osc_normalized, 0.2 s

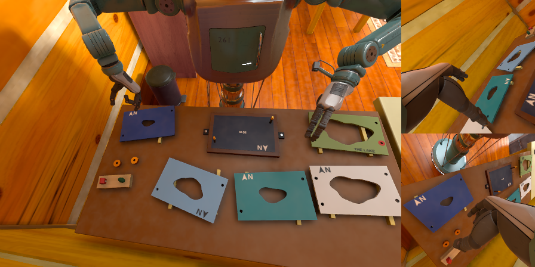R 384 -405 203, 47 -47 -75, -11 81 -57, 45, tips 15 5 124, 15 88 126, 6 44 75. L 451 240 204, 46 -20 -87, -77 40 -49, 96, tips 15 12 123, 21 -106 124, 4 -106 125. Base. Camera 745 -11 722, -44 -16 -89, -11 99 -12

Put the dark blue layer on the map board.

[0.022, 0.024, -0.103, 0.194, -0.104, -0.345, 0.04, 0.000, 0.000, 0.000, 0.000, 0.000, 0.000, 0.000, 0.000, 0.000, -0.108, 0.209, -0.151, 0.253, -0.016, -0.119, -1.00, 0.000, 0.000, 0.000, 0.000, 0.000, 0.000, 0.000, 0.000, 0.000, 0.000, 0.000, 0.000]
